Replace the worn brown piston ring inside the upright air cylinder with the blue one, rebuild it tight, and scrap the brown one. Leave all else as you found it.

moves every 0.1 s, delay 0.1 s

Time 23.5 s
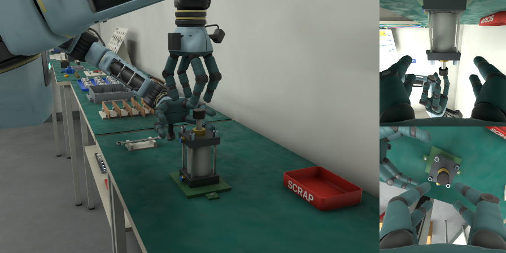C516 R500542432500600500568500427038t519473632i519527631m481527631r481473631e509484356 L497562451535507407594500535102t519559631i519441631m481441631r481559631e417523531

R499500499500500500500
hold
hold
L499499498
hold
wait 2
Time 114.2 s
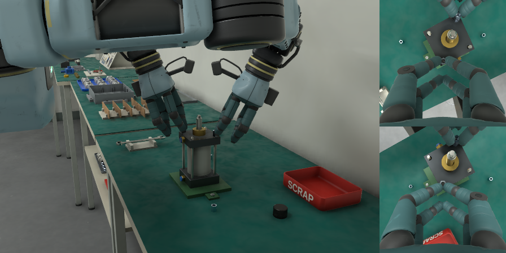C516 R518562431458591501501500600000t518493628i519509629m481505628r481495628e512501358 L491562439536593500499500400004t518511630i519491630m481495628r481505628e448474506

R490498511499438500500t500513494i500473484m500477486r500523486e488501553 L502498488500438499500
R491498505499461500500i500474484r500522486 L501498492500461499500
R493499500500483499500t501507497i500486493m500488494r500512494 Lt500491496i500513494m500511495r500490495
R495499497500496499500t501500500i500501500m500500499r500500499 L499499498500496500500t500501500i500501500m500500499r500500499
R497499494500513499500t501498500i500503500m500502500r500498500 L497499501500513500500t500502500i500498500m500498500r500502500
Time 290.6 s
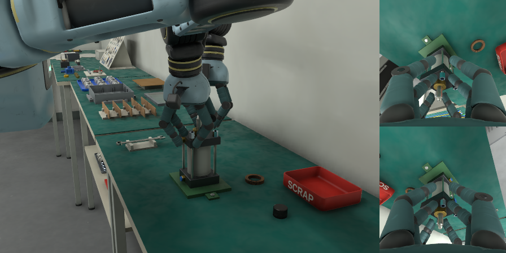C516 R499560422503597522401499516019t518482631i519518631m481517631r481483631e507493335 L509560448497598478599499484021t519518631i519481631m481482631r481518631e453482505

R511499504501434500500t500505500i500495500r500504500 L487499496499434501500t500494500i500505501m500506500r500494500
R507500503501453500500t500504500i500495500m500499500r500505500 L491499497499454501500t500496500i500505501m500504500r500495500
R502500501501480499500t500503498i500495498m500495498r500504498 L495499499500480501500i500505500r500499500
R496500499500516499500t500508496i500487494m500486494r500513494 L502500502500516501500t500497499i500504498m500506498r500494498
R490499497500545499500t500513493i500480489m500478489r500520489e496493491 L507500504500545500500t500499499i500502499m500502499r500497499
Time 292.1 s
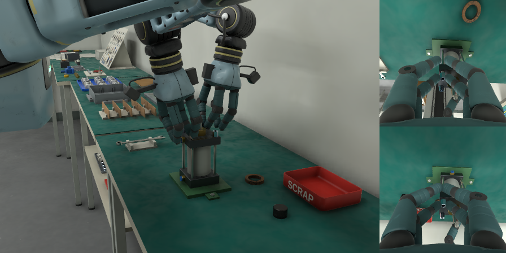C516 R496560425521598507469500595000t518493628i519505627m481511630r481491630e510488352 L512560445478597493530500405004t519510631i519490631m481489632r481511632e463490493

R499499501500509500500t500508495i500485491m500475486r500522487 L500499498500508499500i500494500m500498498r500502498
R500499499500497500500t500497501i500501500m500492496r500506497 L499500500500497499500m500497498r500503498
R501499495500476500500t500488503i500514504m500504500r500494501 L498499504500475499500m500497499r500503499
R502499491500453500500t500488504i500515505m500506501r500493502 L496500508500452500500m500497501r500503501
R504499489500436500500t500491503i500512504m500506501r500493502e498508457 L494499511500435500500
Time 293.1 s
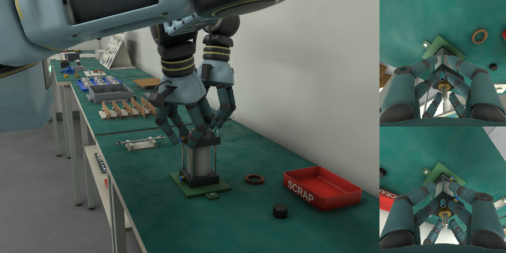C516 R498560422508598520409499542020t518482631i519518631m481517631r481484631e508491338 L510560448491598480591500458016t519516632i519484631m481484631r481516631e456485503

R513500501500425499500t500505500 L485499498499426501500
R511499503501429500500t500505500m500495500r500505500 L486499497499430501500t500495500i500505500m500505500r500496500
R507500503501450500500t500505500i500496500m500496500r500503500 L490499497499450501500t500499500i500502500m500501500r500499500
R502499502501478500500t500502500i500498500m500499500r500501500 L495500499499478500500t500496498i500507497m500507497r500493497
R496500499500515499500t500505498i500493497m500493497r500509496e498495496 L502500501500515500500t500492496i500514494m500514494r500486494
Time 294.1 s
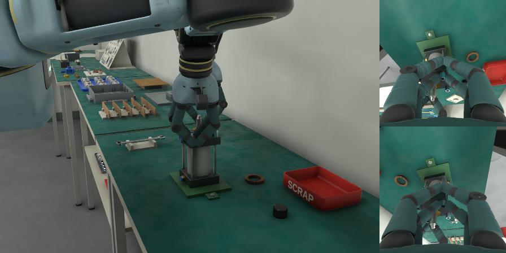C516 R500560422500598522400501498000t518494628i519505628m481511630r481490631e507493335 L508560448500598478600500502000t519507629i519495628m481489630r481511630e452480506

R488499507501575500500e505487533 L510500493499574500500
R489499509501575500500e506489541 L509500491499574500500t500495498i500507497m500512495r500490496
R491500511500575500500t500503498i500495497m500489495r500511495e505490547 L507500489499575500500t500488495i500517491m500521490r500481491
R494500512501571500500t500509495i500486493m500481491r500519491e502493547 L505499489499571499500t500485492i500522486m500527484r500475485
R496500509501550500500t500512493i500481490m500476487r500523487 L502499491499550499500t500490495i500516491m500523488r500479489
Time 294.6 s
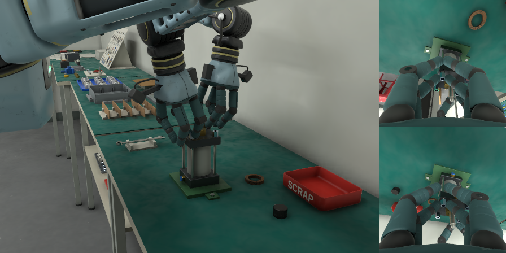C516 R496560424519597511450500587002t518491630i519509629m481512631r481490631e509488348 L512560446480597489549501413000t519507629i519495628m481489630r481510630e462490495

Rt500510495 Lt500494497i500511494m500518491r500484492
Rt500504498i500492496m500483492r500516492 Lt500499499i500505497m500512494r500489495
R500499499500497500500t500495501i500504501m500495498r500503498 L499499500500497500500t500506501i500494501m500502499r500498499
R501499495500475500500t500489503i500512504m500504501r500494501 L498499504500475500500t500511502i500487503m500495501r500505501
R503499491500453500500t500490503i500513504m500505501r500493501 L497499508500452500500t500510502i500487503m500495501r500506501
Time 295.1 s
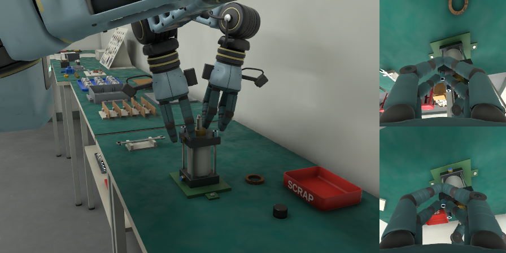C516 R495560426522597502491500600000t518492628i519505627m481511630r481490630e509487356 L512560444478597498509500400000t519508629i519494628m481489630r481511630e464492490

R505500489500436500500i500510503m500505501r500493501e498508457 L494500511500435500500m500495501r500506502e484489529
R506500489500429500500r500496500e496509455 L491500511500428500500i500496501r500503501e480484531
R508500491500426500500i500501501r500499500e494510460 L488499509500426500500t500500501m500499500
R510499493500426500500m500501500 L487499507500426500500
R512499496500425499500t500501500m500499500 L486499504500426501500i500501500
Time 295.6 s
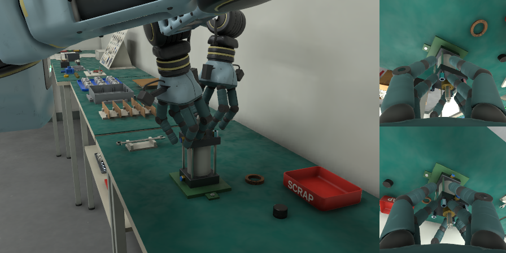C516 R498560423513598518420499560019t518483631i519517631m481517631r481483631e508490341 L511560447487598482580499440020t519518631i519482631m481483631r481516631e458486501

R513499498501426499500t500505500i500495500m500495500r500505500 L486499502499426501500t500495500i500504500m500506500r500494500
R512500501501425500500i500494500e502512499 L486499499499426501500t500494500i500505500e481463498
R511500503501430500500t500505500i500494500m500495500r500505500e505509509 L486499497499430500500t500494500i500505500e485460487
R507499503501450500500t500502499i500496498m500495498r500504498 L490499497499451500500i500505500m500501500r500499500
R503499502501478499500t500508496i500487493m500486493r500514493 L495499499500478501500t500498499i500503499m500505498r500495498
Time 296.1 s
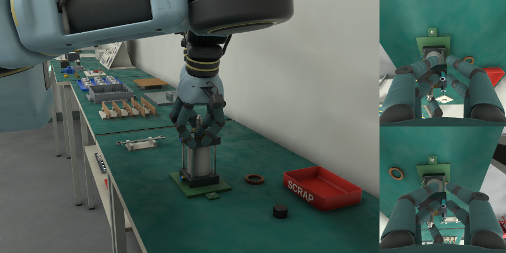C516 R502560422490597520409499460009t518487631i519512631m481513631r481487631e508495336 L506560448510597480591499540010t519512631i519486631m481488632r481513632e449473504

R496499499500515499500t500514493i500479488m500477488r500522488 L501499501500515501500i500502500m500502499r500497499
R491499497500545499500t500513493i500480488m500477487r500523487 L506500503500545501500t500499500r500497499
R487499497500564499500t500509496i500486493m500479489r500521489e496490493 L510500503500564500500m500502499r500497499
R485499499500571500500t500501499i500497498m500488495r500511495e498487501 L512500502500572500500r500496499
R485499502500574500500t500494502i500506502m500498499r500501500e501485513 L512500500499574500500m500503500
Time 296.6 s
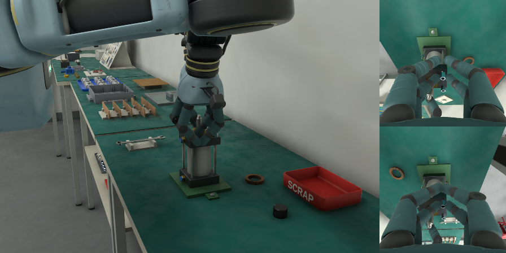C516 R501561422495597522403500477000t518493628i519504627m481510630r481490630e508495335 L507560448505598479597500522004t519510631i519489631m481488631r481512632e450477506

R486499505500574500500i500507502e504486524 L512500498499574500500m500504499r500495499
R488500508500575500500m500498499e505485535 L510500494499574500500
R490500510501575500500t500507497i500491496m500485493r500514493 L509500491499574499500m500505499
R492500511501575500500t500517491i500476486m500471483r500527484 L506500489499575499500
R494499511500570499500t500522486i500469477m500463474r500535475 L504500488499571499500r500495498e518510467
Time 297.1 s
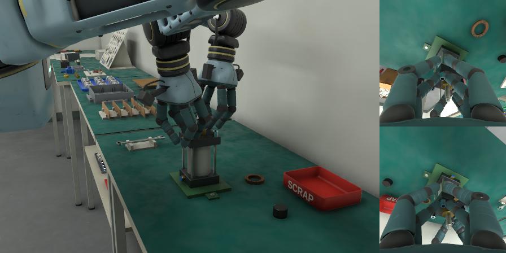C516 R497561423516598515433500574003t518489629i519509628m481512630r481489630e509488345 L511560447483597485567501426004t519510631i519489631m481488632r481511632e460489498

R496499508500550499500t500516490i500477483m500467477r500531479 L502500491500550500500m500505498
Rt500511494i500482488m500471482r500526484 Lt500506500i500495500m500500498r500500498
Rt500506497i500490493m500478488r500519489 Lt500507500i500494500m500498498r500502498
R499499500500501500500t500495502i500504501m500493497r500505498 L499500500500501499500m500497498r500503498
Rt500488504i500515505m500504501r500494502 L499499500r500503499
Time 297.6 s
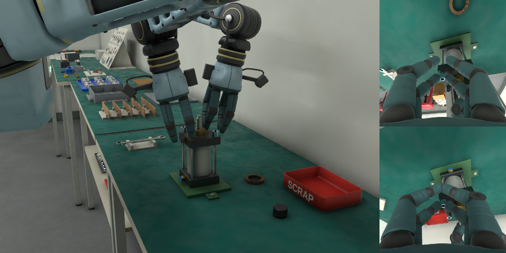C516 R495561426523597502492500600000t518493627i519503626m481511630r481491629e509487357 L512561444477597498508500400011t519514631i519486631m481487631r481512631e465492490

Rt500488504i500516505m500505501r500493502 Lm500497500r500503500
Rt500492502i500512504m500505501r500493502 Lm500498501r500502501
Rt500498501r500496501
Ri500501500 Lm500499501r500501501
Rt500501500m500501500
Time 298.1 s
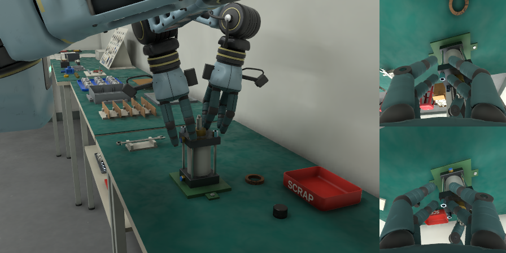C516 R495561426522597502491500600021t518481631i519518631m481516631r481484632e509487357 L513560444478597498509500400017t519517631i519484631m481484631r481516631e464491490

R500499498500487500500t500501500i500499500m500499500 L498500502500487500500
R501499494500464500500t500501500e500501475 L497500506500464500500
R503499490500443500500t500501500e498504462 L495500510500443500500
R505499489500432500500t500501500e497508455 L493499511500431500500
R508499490500428500500i500499500e495510457 L490499510500427500500
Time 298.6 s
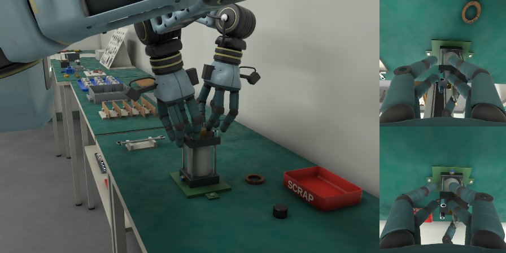C516 R496560424519598511451500587019t518482631i519518631m481516631r481483632e509487350 L512561446481597489548500413017t519517631i519484631m481484631r481516631e463490494

R510499492500426500500t500501500m500501500 L488499508500426500500
R511500495500426500500i500499500 L487499506500426500500
R512500497501425500500 L486499503499426500500
R513500500501425500500t500506500i500496501m500495500r500506500 L485499500499426501500t500494500i500505500m500505500r500495500e479466504
R512500503501425500500e504512506 L485499497499426501500
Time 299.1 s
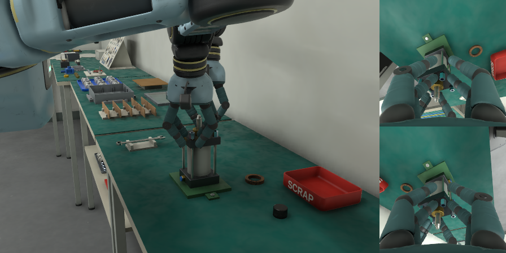C516 R500560422499598522400499500017t518483631i519517631m481516631r481483632e507493336 L508561448501598478600499500017t519516631i519484631m481484631r481516631e453482506

R509499504501439499500t500506500i500495500m500495500r500506500e505508511 L488499497499439501500i500505500m500505500r500495500
R505499502501463499500t500502499i500496499m500497499r500504499e503503509 L492499498499462501500t500497499i500504499m500505499r500496499
R499499500500497499500t500505497i500490495m500490495r500510495e500498500 L498500500500496500500t500493497i500511495m500512495r500488495
R494500497500531499500t500501500i500498500m500497500r500502499e497495493 L504500503500531500500t500489494i500517491m500518491r500481491
R489499497500556499500t500499501e496492491 L509499504500556500500t500492496i500513494m500516492r500484492
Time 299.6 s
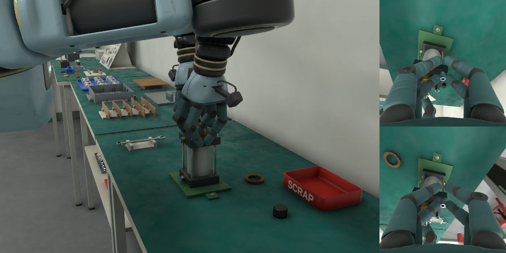C516 R503560423487597519416499446001t518492630i519508629m481511631r481489631e509496337 L505561448512597481584500555000t519507630i519493629m481490631r481512631e448470503

R486499497500569500500m500497500r500502500e496487497 L512499503500569500500t500497499i500505498m500510495r500489495
R485500500500573500500 L513500501500573500500t500503502i500496502m500502499r500497499
R486500502500574500500m500496499r500503499 L512500498500574500500t500503501i500496501
R487500505501575500500m500496499r500504499 L511500495499575500500
R488500508501575500500m500495499e505487538 L510500492499575500500t500498498i500504498m500510496r500492496
